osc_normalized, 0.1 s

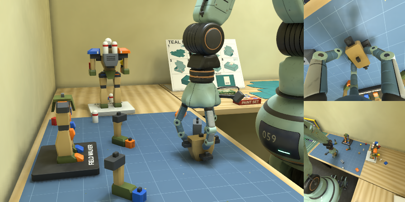R 339 7 827, 0 0 -100, 94 35 0, 49, tips 0 -32 146, 30 17 146, -27 14 146. Base. Camera 776 585 1099, -45 -86 -23, -89 46 0

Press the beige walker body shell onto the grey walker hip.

[0.000, 0.000, 0.019, 0.000, 0.000, 0.000, 0.53, 0.000, 0.009, -0.001, -0.011, -0.008, -0.008, 0.000, 0.000, 0.000, 0.000, 0.000, 0.000]
